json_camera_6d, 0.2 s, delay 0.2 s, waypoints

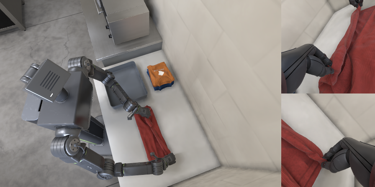R 196 438 1073, 11 37 92, 89 -45 7, 0, tips 13 29 105, 19 41 105, 5 42 106, -10 38 103, -23 40 92. L 45 175 1167, 15 40 90, -97 -12 21, 0, tips 11 -32 105, 18 -42 105, 2 -41 106, -11 -39 102, -23 -40 92. Base. Camera 1208, -5 -40 -92
{"right": {"position": [0.196, 0.438, 1.073], "rotation": [-0.444, -0.811, 0.380, 0.889, -0.453, 0.072], "gripper": 0.000, "thumb": [0.013, 0.029, 0.105], "index": [0.019, 0.041, 0.105], "middle": [0.005, 0.042, 0.106], "ring": [-0.010, 0.038, 0.103], "little": [-0.023, 0.040, 0.092]}, "left": {"position": [0.045, 0.175, 1.167], "rotation": [-0.192, 0.907, -0.374, -0.970, -0.117, 0.214], "gripper": 0.000, "thumb": [0.011, -0.032, 0.105], "index": [0.018, -0.042, 0.105], "middle": [0.002, -0.041, 0.106], "ring": [-0.011, -0.039, 0.102], "little": [-0.023, -0.040, 0.092]}, "base": [0.000, 0.000, 0.000]}

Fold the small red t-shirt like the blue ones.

{"right": {"position": [0.205, 0.432, 1.071], "rotation": [-0.445, -0.812, 0.378, 0.889, -0.453, 0.074], "gripper": 0.000, "thumb": [0.015, 0.053, 0.094], "index": [0.015, 0.026, 0.098], "middle": [0.004, 0.035, 0.102], "ring": [-0.011, 0.038, 0.103], "little": [-0.023, 0.040, 0.092]}, "left": {"position": [0.065, 0.161, 1.161], "rotation": [-0.191, 0.908, -0.374, -0.970, -0.116, 0.213], "gripper": 0.000, "thumb": [0.015, -0.058, 0.094], "index": [0.017, -0.030, 0.100], "middle": [0.004, -0.032, 0.102], "ring": [-0.011, -0.039, 0.102], "little": [-0.023, -0.041, 0.092]}, "base": [0.000, 0.000, 0.000]}
